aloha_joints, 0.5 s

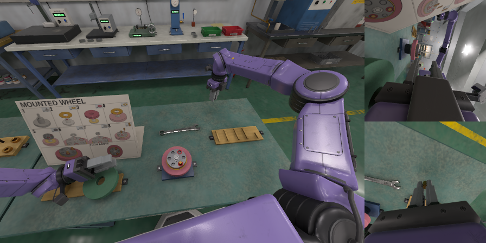R joints 117 39 51 69 89 95 -33, 615 -323 125, 1 0 -100, 41 -91 1, 11. L joints 139 34 -16 122 89 -100 -45, 371 195 127, 10 -100 0, 0 0 100, 32. Torso joints 732. Base. Head -14 50. Camera 124 -19 583, 62 -16 -77, -25 -97 0
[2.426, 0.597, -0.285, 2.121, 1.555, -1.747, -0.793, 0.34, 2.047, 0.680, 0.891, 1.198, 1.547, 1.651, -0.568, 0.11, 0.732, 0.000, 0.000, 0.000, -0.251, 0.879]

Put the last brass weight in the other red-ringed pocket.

[2.426, 0.597, -0.286, 2.121, 1.556, -1.747, -0.794, 0.34, 2.230, 0.779, 0.925, 1.701, 1.509, 1.652, -0.783, 0.08, 0.732, 0.000, 0.000, 0.000, -0.251, 0.879]
